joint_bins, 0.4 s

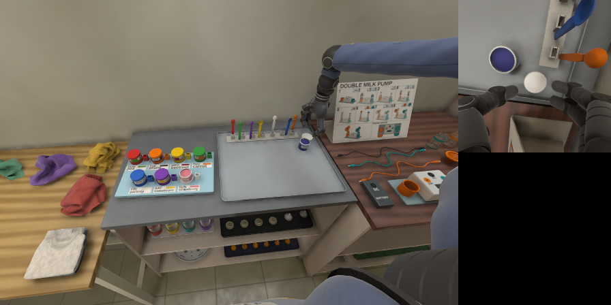R joints 103 59 -123 81 -70 10 115, 788 -634 65, 0 0 -100, 100 -7 0, 58, tips 0 -41 167, 15 39 168, -15 39 167. Torso joints 765. Base. Head -15 46. Camera 134 -30 721, 67 -18 -72, -26 -97 0

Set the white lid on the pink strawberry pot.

122 127 129 125 133 127 127 90 128 130 127 128 126 128 128 126 128 128 128 128 128 128 128
